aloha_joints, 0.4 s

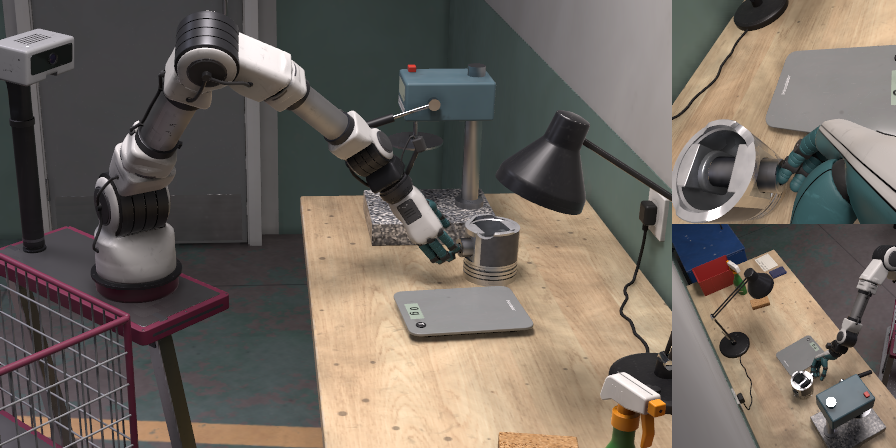R joints 105 35 64 122 86 -28 -5, 650 -570 80, 80 -5 -60, -44 -73 -52, 47, tips 15 15 124, 22 77 125, 4 78 125, -12 78 122. Camera -971 -1700 894, 70 61 -37, 66 -75 1
[1.833, 0.619, 1.123, 2.124, 1.494, -0.496, -0.094, 0.49, 0.015, 0.015, 0.124, 0.022, 0.077, 0.125, 0.004, 0.078, 0.125, -0.012, 0.078, 0.122]

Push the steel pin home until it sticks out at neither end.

[1.833, 0.632, 1.114, 2.110, 1.503, -0.487, -0.120, 0.49, 0.015, 0.015, 0.124, 0.022, 0.078, 0.125, 0.004, 0.079, 0.125, -0.012, 0.078, 0.122]
